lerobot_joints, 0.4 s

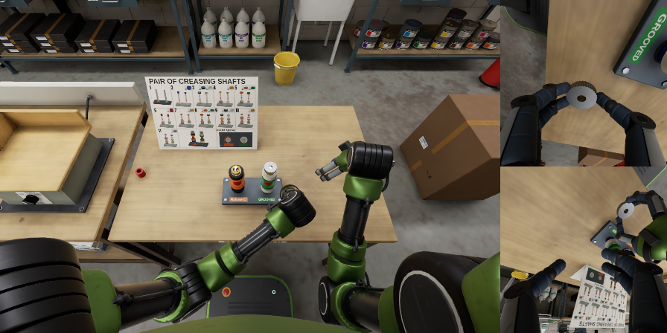R joints 7 -2 140 -12 -94 -136, 470 -253 251, 28 25 -93, -66 75 0, 52, tips 0 -35 145, 12 34 146, -12 34 146. L joints -56 6 101 -32 -81 -109, 387 -159 83, 2 -22 -98, 98 21 -2, 34, tips 0 24 144, 12 -27 146, -12 -27 146. Torso joints 706. Base. Head 0 58. Camera 101 -2 857, 52 0 -85, 0 -100 0
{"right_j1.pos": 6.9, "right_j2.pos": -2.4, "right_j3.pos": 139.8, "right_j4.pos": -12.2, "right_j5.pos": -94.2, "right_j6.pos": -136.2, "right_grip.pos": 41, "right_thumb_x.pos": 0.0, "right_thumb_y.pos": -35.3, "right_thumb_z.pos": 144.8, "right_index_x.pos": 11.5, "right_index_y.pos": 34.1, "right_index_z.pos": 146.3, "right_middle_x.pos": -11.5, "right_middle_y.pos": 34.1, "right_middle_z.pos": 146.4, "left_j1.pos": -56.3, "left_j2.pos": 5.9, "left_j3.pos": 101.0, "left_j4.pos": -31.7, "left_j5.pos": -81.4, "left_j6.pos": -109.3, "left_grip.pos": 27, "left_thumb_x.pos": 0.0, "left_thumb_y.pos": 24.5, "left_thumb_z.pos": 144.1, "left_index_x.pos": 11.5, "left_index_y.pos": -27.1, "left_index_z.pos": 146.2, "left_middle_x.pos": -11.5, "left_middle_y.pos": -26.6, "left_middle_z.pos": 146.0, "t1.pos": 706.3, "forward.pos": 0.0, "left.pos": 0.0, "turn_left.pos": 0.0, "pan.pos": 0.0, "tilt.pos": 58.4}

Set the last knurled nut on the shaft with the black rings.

{"right_j1.pos": 6.9, "right_j2.pos": -2.4, "right_j3.pos": 139.8, "right_j4.pos": -12.2, "right_j5.pos": -94.1, "right_j6.pos": -136.2, "right_grip.pos": 42, "right_thumb_x.pos": 0.0, "right_thumb_y.pos": -35.5, "right_thumb_z.pos": 144.8, "right_index_x.pos": 11.5, "right_index_y.pos": 34.3, "right_index_z.pos": 146.3, "right_middle_x.pos": -11.5, "right_middle_y.pos": 33.8, "right_middle_z.pos": 146.4, "left_j1.pos": -50.8, "left_j2.pos": 5.3, "left_j3.pos": 118.6, "left_j4.pos": -32.0, "left_j5.pos": -96.4, "left_j6.pos": -117.1, "left_grip.pos": 16, "left_thumb_x.pos": 0.0, "left_thumb_y.pos": 4.9, "left_thumb_z.pos": 137.3, "left_index_x.pos": 11.5, "left_index_y.pos": -10.0, "left_index_z.pos": 141.2, "left_middle_x.pos": -11.5, "left_middle_y.pos": -9.6, "left_middle_z.pos": 141.1, "t1.pos": 706.4, "forward.pos": 0.0, "left.pos": 0.2, "turn_left.pos": 0.0, "pan.pos": 0.0, "tilt.pos": 58.4}
